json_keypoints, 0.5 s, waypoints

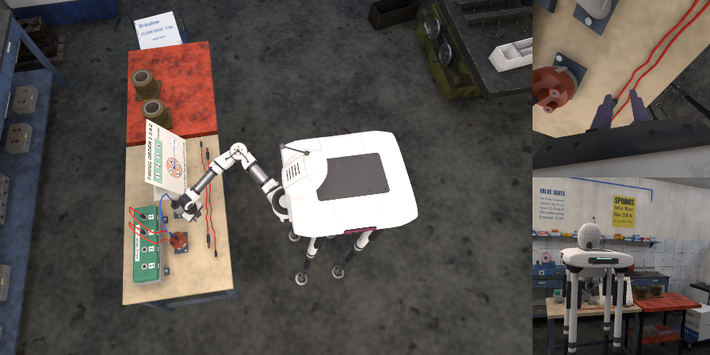R 715 -100 130, -5 3 -100, -67 -75 1, 30. Base. Camera 352 579 2018, -2 -42 -91, -99 12 -3
{"arm": {"points": [720.7, -103.9, 250.1, 731.9, -81.7, 130.1, 698.8, -118.7, 130.4]}, "base": [0.0, 0.0, 0.000]}

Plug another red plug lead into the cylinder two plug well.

{"arm": {"points": [712.4, -117.8, 223.1, 714.9, -60.4, 114.9, 669.0, -78.9, 115.3]}, "base": [0.1, 0.0, 0.000]}
